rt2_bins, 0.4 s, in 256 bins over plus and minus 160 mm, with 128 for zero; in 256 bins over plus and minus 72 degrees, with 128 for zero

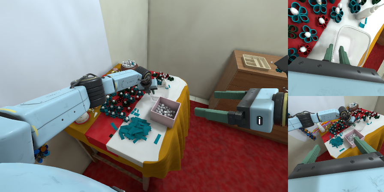R 381 -37 345, 29 82 -49, 91 -40 -13, 110. L 671 240 48, 42 -11 -90, 27 -93 24, 20. Camera 96 34 584, 67 30 -68, 41 -91 0

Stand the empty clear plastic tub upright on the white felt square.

0 128 128 128 128 128 128 0 114 132 166 128 128 128 208
